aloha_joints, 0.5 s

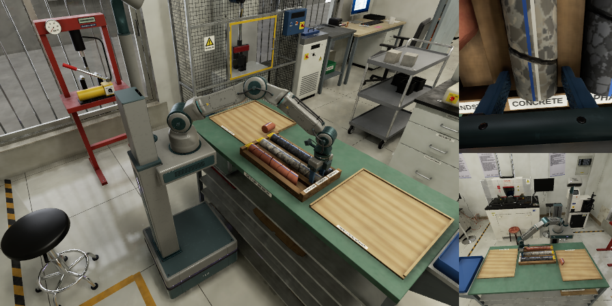R joints 36 60 -27 66 27 60 21, 482 -498 49, 1 1 -100, 100 7 1, 60. Torso joints 559. Base. Camera -337 -1059 886, 42 68 -60, 84 -54 -1
[0.632, 1.049, -0.468, 1.152, 0.478, 1.047, 0.370, 0.55, 0.559, 0.000, 0.000, 0.000]

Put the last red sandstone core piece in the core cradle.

[0.606, 0.970, -0.472, 1.190, 0.448, 1.083, 0.344, 0.55, 0.559, 0.000, 0.000, 0.000]
